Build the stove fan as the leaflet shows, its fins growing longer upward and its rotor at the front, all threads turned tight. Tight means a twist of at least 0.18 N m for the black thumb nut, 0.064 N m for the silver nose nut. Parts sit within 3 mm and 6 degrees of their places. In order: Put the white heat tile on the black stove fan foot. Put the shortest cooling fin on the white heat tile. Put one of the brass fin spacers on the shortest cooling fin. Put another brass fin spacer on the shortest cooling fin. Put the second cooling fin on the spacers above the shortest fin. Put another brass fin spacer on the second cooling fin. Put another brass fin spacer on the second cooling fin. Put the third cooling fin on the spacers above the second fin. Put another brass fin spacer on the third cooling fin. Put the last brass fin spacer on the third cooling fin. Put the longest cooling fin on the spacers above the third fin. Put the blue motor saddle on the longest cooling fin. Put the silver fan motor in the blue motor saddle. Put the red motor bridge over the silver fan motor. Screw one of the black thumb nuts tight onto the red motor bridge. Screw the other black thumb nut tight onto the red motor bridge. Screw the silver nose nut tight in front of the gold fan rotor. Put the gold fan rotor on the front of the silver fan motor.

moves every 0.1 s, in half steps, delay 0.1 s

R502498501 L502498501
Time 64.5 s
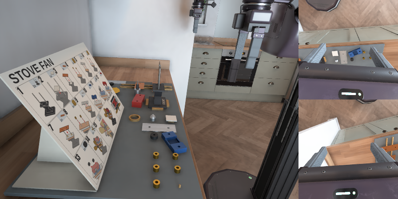C524 R573520561500600500482500402110e646437575 L567526382500600500482500402110e634440351

B503502502
B512507508
R501500498 L501500498 B523513515
B532519521
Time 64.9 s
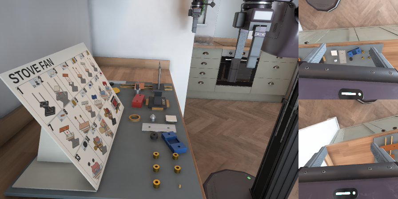C524 R569519559500600500483500401110e643436574 L567525380500600500483500401110e633440350

B539524525
B543527528
B543527529
B540525527
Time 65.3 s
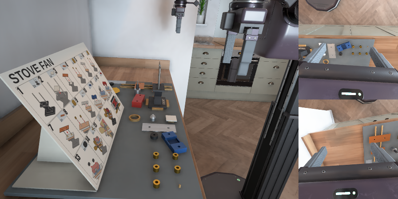C524 R544520545500600500490500400110e616436565 L554526366500600500490500400110e623440341

B534521523
B526516517
B516510511
L508496507
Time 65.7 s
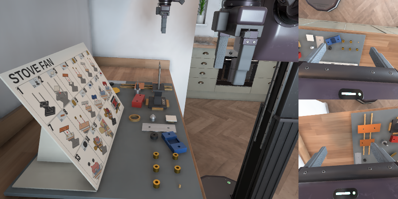C524 R520520527500600501498501400110e593437555 L544527350500600501498501400110e617440331

hold
hold
hold
hold
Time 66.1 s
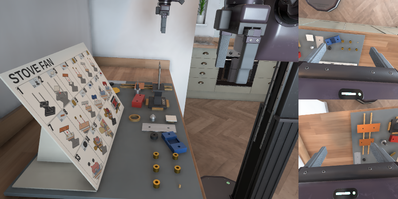C524 R521519528500600500498500400110e591437554 L545526350500600500498500400110e616440330

hold
hold
hold
hold
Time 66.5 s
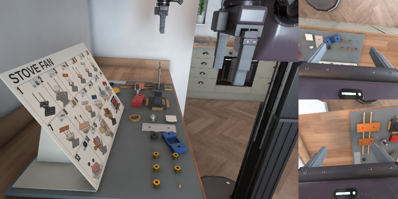C524 R520520527501600500498500400110e590436553 L544527349500600500498500400110e615440330

hold
R504500501 L504500501
R500512500e495510496 L500512500e494510500
R500528500e495528496 L500528500e494526500
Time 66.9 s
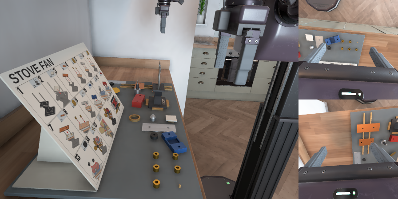C524 R520520527500600500498500400110e590437553 L544527350500600500498500400110e615440330

R502540501e494540498 L502540501e494540500
R502548501e494544500 L502546501e494544498
R504548501e494544500 L504546501e494544498
R504542501e496542499 L504542501e496540501
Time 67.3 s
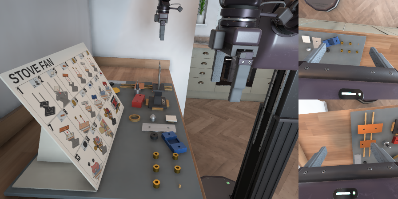C524 R520530527500600500498500400110e590444553 L544536350500600500498500400110e615448329

R504532501e497538495 L504534501e497538503
R502518501e500526494 L504518499e499528504
Re497510495
L502498501
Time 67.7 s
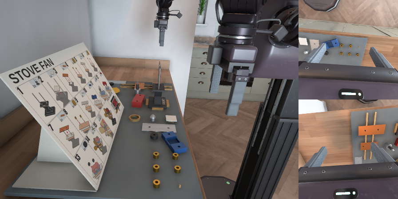C524 R520536527500600500498500400110e590453553 L544543350500600500498500400110e615456330

hold
hold
hold
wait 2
L504502501504502501500
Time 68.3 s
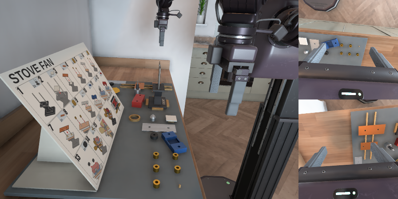C524 R520536527500600500498500400110e590453553 L544542350500600500498500400110e615456330

L504506501505506504500
L504508501507508504500
L503510503509508505500e508528481
L503512505510510507500e509538478
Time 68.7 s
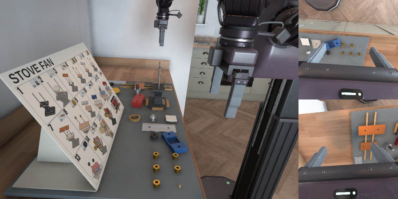C524 R520536527500600500498500400110e590453553 L544544350498600504494504400110e617459328

L502516509512514508500e511540476
L500520515512518508500e505544476
L497522522514522510500e505550476
L494522527515526511500e504556474
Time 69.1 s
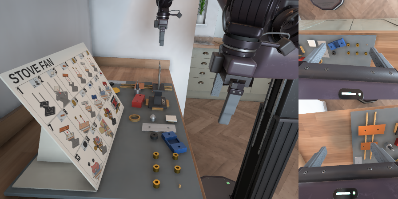C524 R520536527500600500498500400110e590453553 L544547352494599514483512402110e620468323

L491522535515528513500e497560474
L489524545517532513500e489564476
L486524554516538515500e482570476
L485522564513542519500e475570480
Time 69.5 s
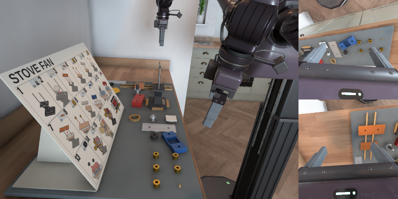C524 R520536527500600500498500400110e590453553 L541553360489596528461522411110e620481318

L482518572513544521500e465568485
L483514578511548520500e452566487
L483508585508552521500e439556494
L485506590505556525500
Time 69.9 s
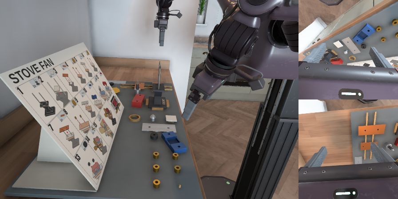C524 R520536527500600500498500400110e590453553 L537557375488590541430522432110e613495314

L490504589503558526500
Re498500499 L492500588500560527500e426530509
L496498582496560526500e421512512
L498494583493568531500e415500518
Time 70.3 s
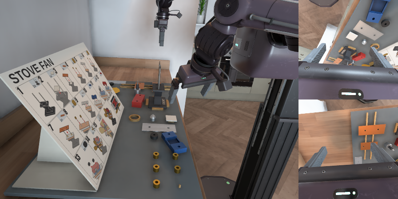C524 R520536527500600500498500400110e590453553 L534559394491587548405508469110e599504315

L501496571489564530500e420490522
L505500560486560527500e425480527
L506500550484558526500e429474529
L507500538482556526500e438466533
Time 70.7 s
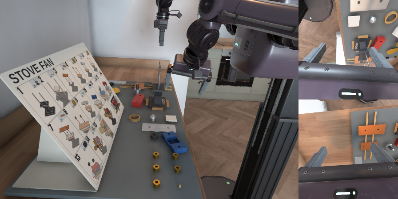C524 R520536527500600500498500400110e590452553 L534558410495590544403485519110e581502320

L506502527477554527500e444452533
L504504516476550524500e452446536
L500504506475546522500e458450535
L496504499475544520500e466450536
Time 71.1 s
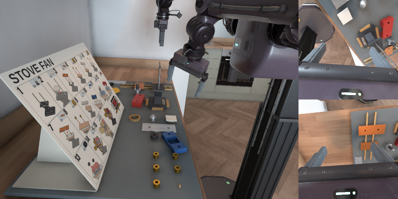C524 R520536527500600500498500400110e590453553 L535559417493595531424475560110e569492327

L494502492475540520500e475448534
L493500488476534518500e480450532
L493500483477530514500e484454531
L493498481479526513500e491458529
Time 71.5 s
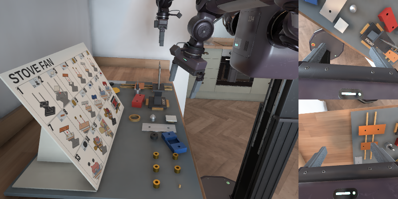C524 R520536527500600500498500400110e590453553 L533560415486598516450479584110e564481335

L491496481482520511500e495466524
L493496483485516508500e496472522
L494496486488512507500e497476518
L497498489490508505500e496484513
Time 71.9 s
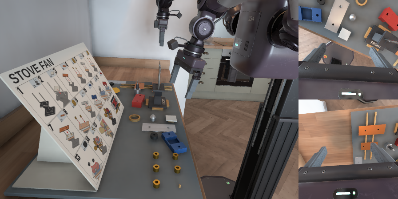C524 R520536527500600500498500400110e590453553 L531560411480598505466489594110e563473339

L500498494493506502500e495492509
hold
L501498498
hold
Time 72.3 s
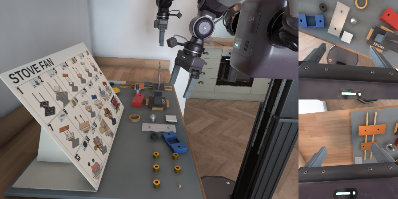C524 R520536527500600500498500400110e590453553 L530559410478598500471493596110e562470341

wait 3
L504500499
hold
L504498499
hold
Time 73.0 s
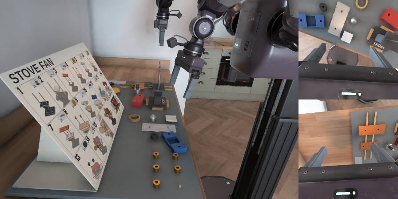C524 R520536527500600500498500400110e590453553 L530559410478598500471493595110e562470341

L502498499
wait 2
R504498501
R504496507499500502500
R504494516497502503500
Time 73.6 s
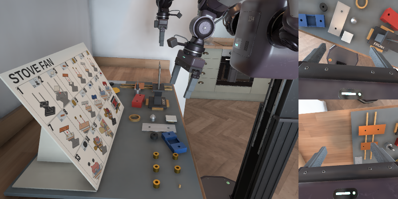C524 R520536527500600500498500400110e590453553 L530559410478598500471493595110e562470341

R503492524497502503500
R503492530497502503500e516502509
R504490537494504505500e522504511
R506490542494504506500e528508517
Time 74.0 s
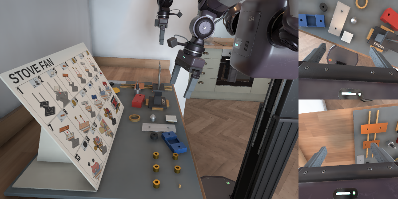C524 R520535532498600498497498400110e594454556 L530559410478598500471493595110e562470341

R509492545493502508500e532512520
R511496547491502508500e533518522
R512498550489502507500e535522523
R514502550489502509500e536528526
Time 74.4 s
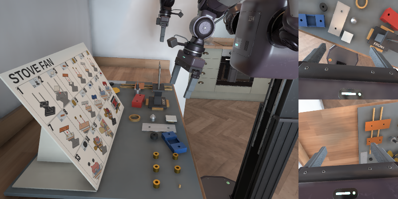C524 R522533543492599492495491401110e602457561 L530559410478598500471493595110e562470341

R517508547486500511500e538534526
R516514543486498511500
R516522536484496510500
R514528529484494512500
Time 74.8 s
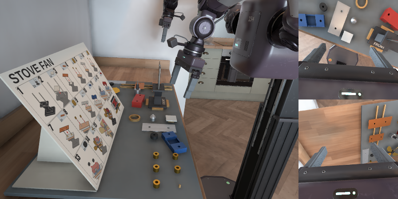C524 R525535554484597481496480402110e611465567 L530559410478598500471493595110e562470341

R511534520482492511500
R508540509482488511500
R502546494481484513500e508564521
R497548482483482514500e502572521
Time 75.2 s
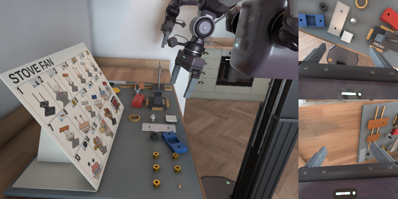C524 R526543559478592467505467406110e617477572 L530559410478598500471493596110e562470341

R490550470483478514500e488570517
R484550457483474516500e479574515
R479548446485470516500e469570512
R474542434488468517500e457562504
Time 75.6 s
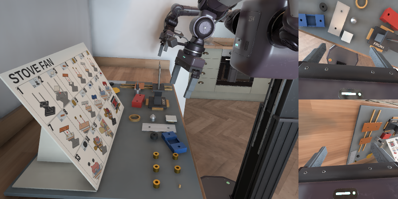C524 R524553554475584452522457412110e616493576 L530559410478598500471493595110e562470341

R472538427490466518500e452558500
R470532420492462519500e442552497
R471528418495460517500e436540491
R469520415499460518500e430526489
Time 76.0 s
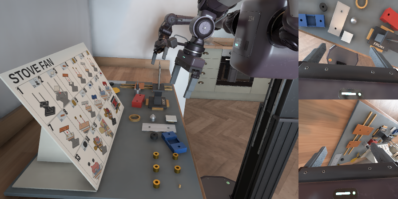C524 R517564537480575437553454428110e606505576 L530559410478598500471493595110e562470341

R469514415500458521500e427516486
R474510421504458520500e426508482
R476506428506458521500e430502477
R478502435509460519500e430492475
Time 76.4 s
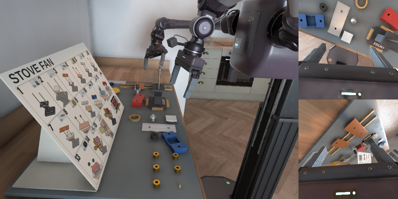C524 R509568520490573433579464450110e591509573 L530559410478598500471493595110e562470341

R479498444513460521500e435476474
R480496454515462519500e440468469
R482494463515464519500e444470472
R483492472518466518500e450462472
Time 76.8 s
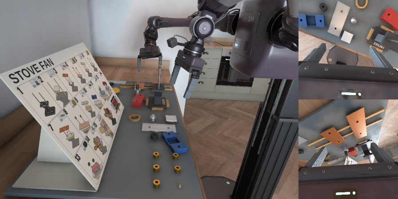C524 R504568507500578438595481475110e578504568 L530559410478598500471493595110e562470341

R482492482520468517500e453458469
R483488493518470516500e461460469
R484486499518474516500e471456472
R482486503519476514500e471458470
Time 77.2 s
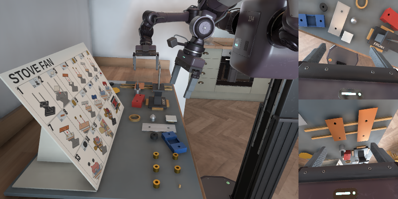C524 R500567503503586450600495499110e569496562 L530559410478598500471493595110e562470341

R486484506519478512500e475462472
R486484511517482512500e482464476
R486484512514486510500e484468476
R488484511512488508500e487472479
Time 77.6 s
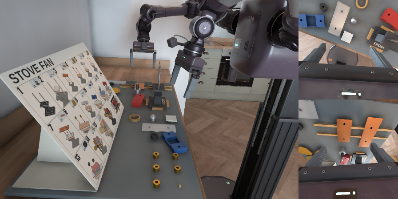C524 R495564505502593463599504515110e564487557 L530559410478598500471493595110e562470341

R492486512513490506500e487476479
R493488508509492505500e489482482
R496490505505494504500e493486488
R499494504503496503500
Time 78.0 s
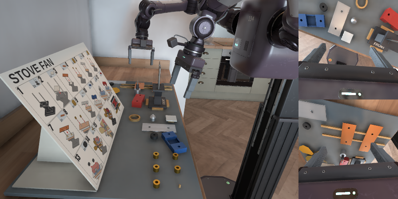C524 R493561508500596471597507524110e563481554 L530559410478598500471493595110e562470341

hold
hold
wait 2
R504498499
R505496497
